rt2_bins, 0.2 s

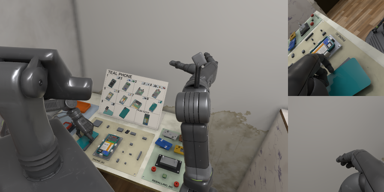R 458 32 591, 38 92 0, 92 -38 10, 96, tips 15 -12 123, 21 106 124, 4 106 125, -13 107 122, -28 104 102. L 260 479 14, 0 0 -100, -32 95 0, 37, tips 16 -11 112, 15 -84 112, 6 -43 68, -10 -40 60, -21 -39 54. Base. Camera -33 -291 814, 57 62 -54, 75 -66 5

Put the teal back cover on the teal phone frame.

0 128 128 128 128 128 128 0 128 128 128 128 128 128 128 128 128 128 128 128 128 128 128 131 124 139 128 128 130 195 128 128 128 128 128 128 128 128 126 128 127 127 128 128 127 128 128 128
